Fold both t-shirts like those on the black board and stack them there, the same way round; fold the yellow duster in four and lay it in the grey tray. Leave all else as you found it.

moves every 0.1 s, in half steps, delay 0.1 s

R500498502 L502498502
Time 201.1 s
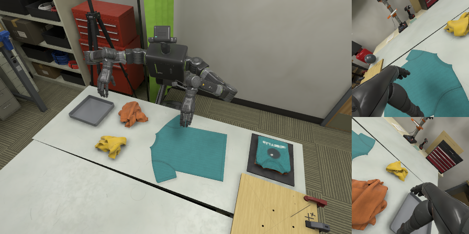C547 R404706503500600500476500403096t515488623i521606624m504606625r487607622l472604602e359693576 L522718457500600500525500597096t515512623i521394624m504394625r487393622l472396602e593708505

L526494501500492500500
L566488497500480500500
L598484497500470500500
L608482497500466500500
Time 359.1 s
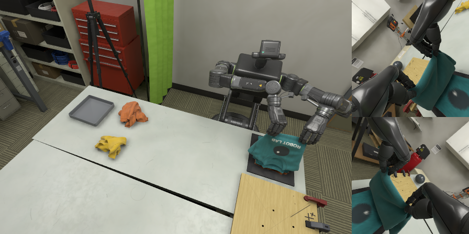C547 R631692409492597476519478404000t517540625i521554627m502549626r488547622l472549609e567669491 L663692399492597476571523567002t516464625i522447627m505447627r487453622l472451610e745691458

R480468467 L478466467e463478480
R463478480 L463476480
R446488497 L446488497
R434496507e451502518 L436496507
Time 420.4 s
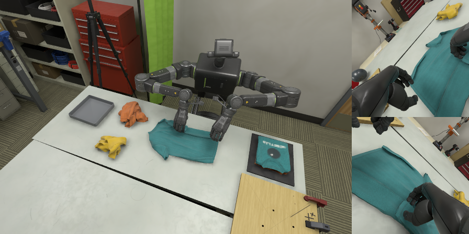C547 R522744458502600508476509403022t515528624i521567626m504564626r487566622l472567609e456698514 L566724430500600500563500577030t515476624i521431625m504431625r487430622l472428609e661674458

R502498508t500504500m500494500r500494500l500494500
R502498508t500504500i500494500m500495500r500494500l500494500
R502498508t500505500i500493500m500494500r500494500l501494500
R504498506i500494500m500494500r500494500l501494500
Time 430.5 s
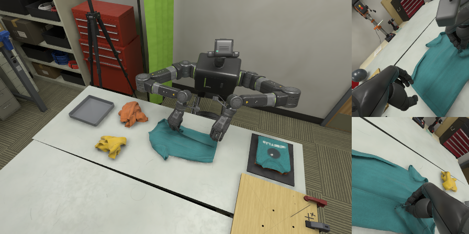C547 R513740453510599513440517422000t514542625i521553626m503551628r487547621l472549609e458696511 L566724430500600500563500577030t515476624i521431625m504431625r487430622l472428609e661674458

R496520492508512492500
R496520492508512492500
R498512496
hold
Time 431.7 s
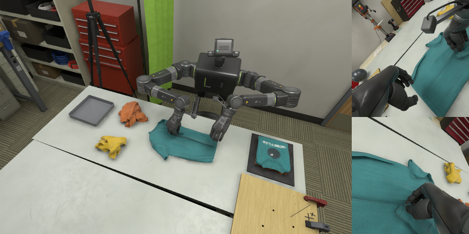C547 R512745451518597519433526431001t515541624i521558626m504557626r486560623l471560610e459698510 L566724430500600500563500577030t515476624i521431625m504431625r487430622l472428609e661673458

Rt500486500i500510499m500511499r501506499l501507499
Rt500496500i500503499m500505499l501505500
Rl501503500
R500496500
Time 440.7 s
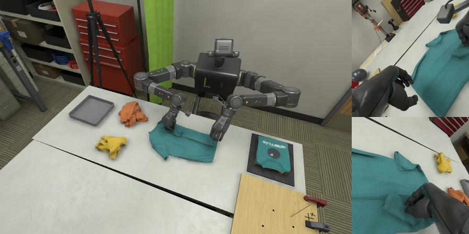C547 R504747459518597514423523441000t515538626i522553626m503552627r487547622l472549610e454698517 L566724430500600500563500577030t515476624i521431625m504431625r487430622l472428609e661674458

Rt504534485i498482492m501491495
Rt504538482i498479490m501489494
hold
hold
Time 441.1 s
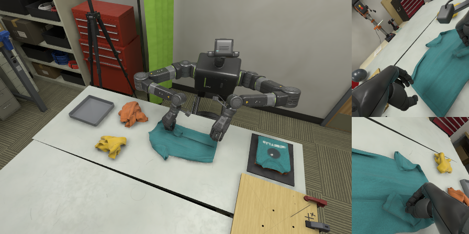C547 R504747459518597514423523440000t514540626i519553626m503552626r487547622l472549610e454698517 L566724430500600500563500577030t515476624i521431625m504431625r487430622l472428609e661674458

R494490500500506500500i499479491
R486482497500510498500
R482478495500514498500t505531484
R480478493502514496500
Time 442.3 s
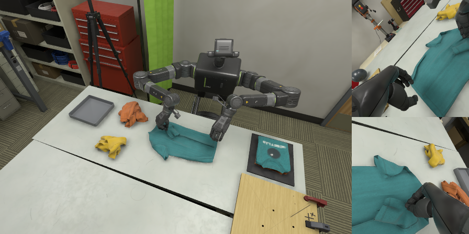C547 R495743456527595512413530461000t512547624i520548625m503556628r487547622l472549610e453697520 L566724430500600500563500577030t515476624i521431625m504431625r487430622l472428609e661674458

R480508495502516494500
R480508497502514494500
R488504499
R496500500500504498500
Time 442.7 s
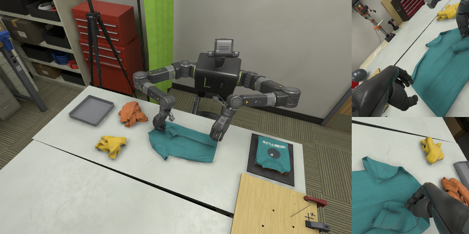C547 R491746455532594511411534471000t511547623i520548625m503556628r487547622l472549610e452699521 L566724430500600500563500577030t515476624i521431625m504431625r487430622l472428609e661674458

hold
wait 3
Rt507524488i499487494m502487493r500502500l500501500
R500496500t505508495i500499498m501497496r500510501l499507501
Rt504486501i501515501m501511499r500515500l499518501
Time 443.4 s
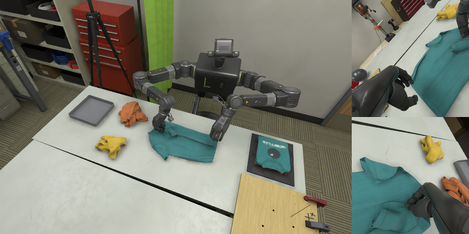C547 R491746454533594511411534471000t511548623i521548625m503556628r487547622l472549610e452699521 L566724430500600500563500577030t515476624i521431625m504431625r487430622l472428609e661674458

Rt504481501i501518501m501508497r500516500l500520500
R500496502t504478502i501515501m501512499r501510499l501512499
R498494502500500502500i499510500r500509500l502505499
R494492500498498506500m500504500l501503499
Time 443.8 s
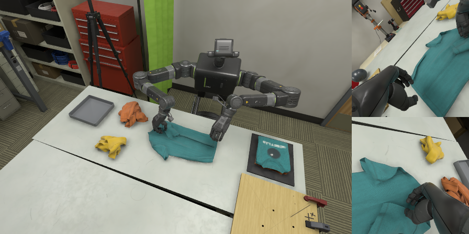C547 R490745454533594511411534471019t515531624i522564626m504565625r487564622l472568610e452699521 L566724430500600500563500577030t515476624i521431625m504431625r487430622l472428609e661674458

R490490498496496510500i499503500r500504500
R488488495495496512500
R488486495495496514500l500501500e502486496
R488486495495494514500
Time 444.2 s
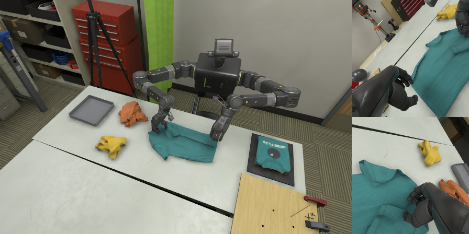C547 R488744454528596509409529469030t516524624i521569626m504569625r488570622l473571609e452698521 L566724430500600500563500577030t515476624i521431625m504431625r487430622l472428609e661674458

R490488498495494512500
R494492500498496508500
hold
hold
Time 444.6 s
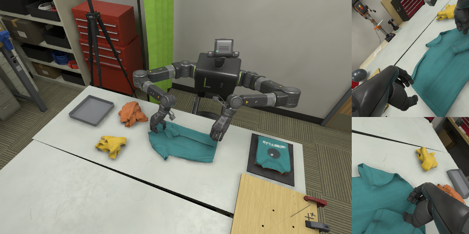C547 R486742453520598508409521465030t515524624i521569626m504569625r488570622l473572609e452696521 L566724430500600500563500577030t515476624i521431625m504431625r487430622l472428609e661674458

hold
R505494488496488502500
R507490474494474506500
R510488466492464508500
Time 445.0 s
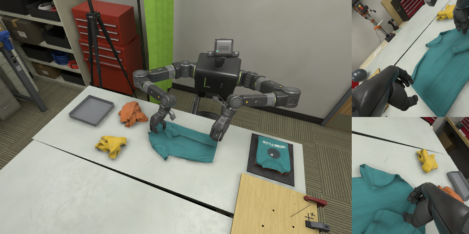C547 R486742451518598507410520460030t515524624i521569626m504569625r488570622l473572609e452696521 L566724430500600500563500577030t515476624i521431625m504431625r487430622l472428609e661674458

R512488467492464510500
R510488468492464508500
R510488468492462508500
R510488468490464507500
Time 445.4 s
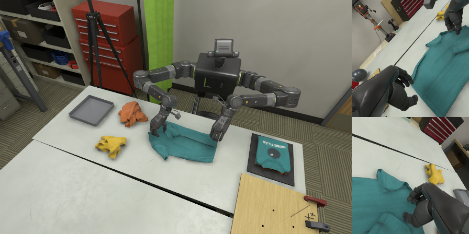C547 R487740444511599506422512439030t515524624i521569626m504569625r488570622l473572609e453696520 L566724430500600500563500577030t515476624i521431625m504431625r487430622l472428609e661674458

R510488466490464507500
R512488467490464507500e502494498
R510488468492464508500
R510488468492464508500
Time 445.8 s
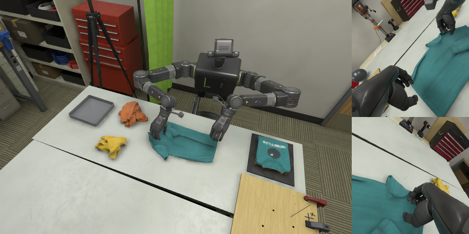C547 R489738437505600502439504421030t515524624i521569626m504569625r488570622l473572609e453696519 L566724430500600500563500577030t515476624i521431625m504431625r487430622l472428609e661674458

R510488468492464508500
R510488468490464507500
R509488470490466507500
R507492482494478506500
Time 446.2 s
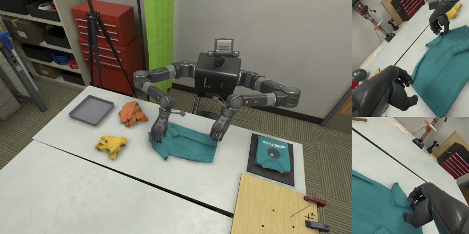C547 R490737430499600497460497408030t515524624i521569626m504569625r488570622l473572609e453695519 L566724430500600500563500577030t515476624i521431625m504431625r487430622l472428609e661673458

hold
hold
hold
R502510498498496500500
R506520494498494500500
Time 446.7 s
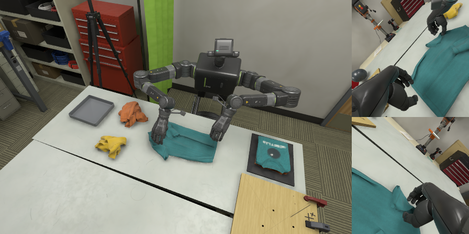C547 R491736429498600495467495406030t515524624i521569626m504569625r488570622l473572609e453696519 L566724430500600500563500577030t515476624i521431625m504431625r487430622l472428609e661673458

R506528490498492500500
R508528490496492500500
R506528490496492502500
R506526492496492502500
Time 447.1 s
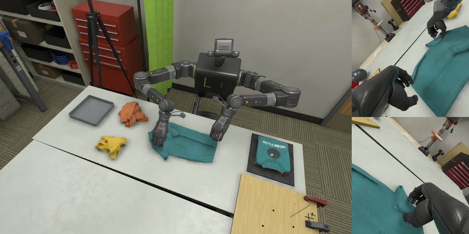C547 R492741427498600493472493404030t515524624i521569626m504569625r488570622l473572609e453698519 L566724430500600500563500577030t515476624i521431625m504431625r487430622l472428609e661673458

R506522496
R504518500e500504498
R502516502
R500514502
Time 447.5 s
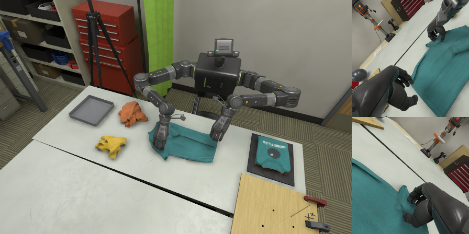C547 R492746425497600492475491404030t515524624i521569626m504569625r488570622l473572609e454700518 L566724430500600500563500577030t515476624i521431625m504431625r487430622l472428609e661673458

R502508500
R502502502
hold
hold
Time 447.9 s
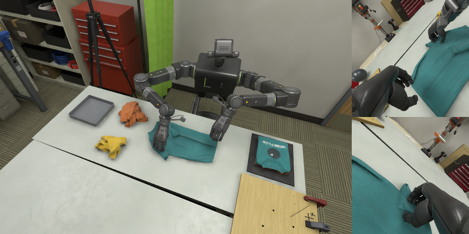C547 R492749425498600492475491404030t515524624i521569626m504569625r488570622l473572609e453701518 L566724430500600500563500577030t515476624i521431625m504431625r487430622l472428609e661674458

Rt500504500i500495500m500496500r500496500l500496500
Rt500505500i500494500m500495500r500495500l500495500
Rt499505500i500494500r500495500l500495500
Rt499504500i500494500m500495500r500495500l500495500
Rt500504500i500494500m500495500r500495500l500495500
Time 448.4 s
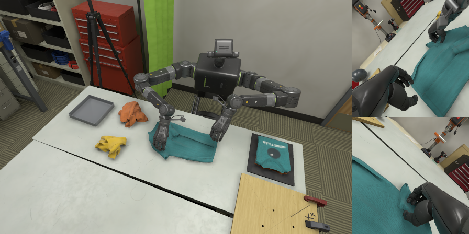C547 R492748425498600492475491404021t515528624i521564626m504565625r488565622l472567609e453701518 L566724430500600500563500577030t515476624i521431625m504431625r487430622l472428609e661674458

Rt500504500i500494500m500495500r500495500l500495500
Rt500504500i500494500m500495500r500495500l500495500
Rt500504500i500494500m500495500r500495500l500495500
Rt500505500i500493499m500495500r500495500l500495500
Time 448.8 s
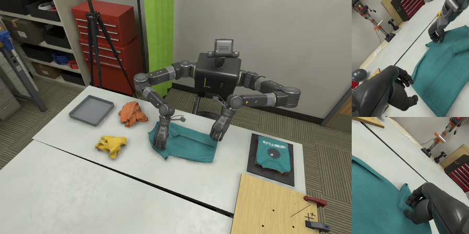C547 R492748425498600492475491404010t515533624i521557626m504559625r488559622l472561609e453701518 L566724430500600500563500577030t515476624i521431625m504431625r487430622l472428609e661674458

Rt500505500i500493499m500495500r500495500l500495500
Rt500505500i500494499m500495500r500495500l500495500
Rt500506500m500495500r500494500l500495500
Rt500507500m500495500r500494500l500494500
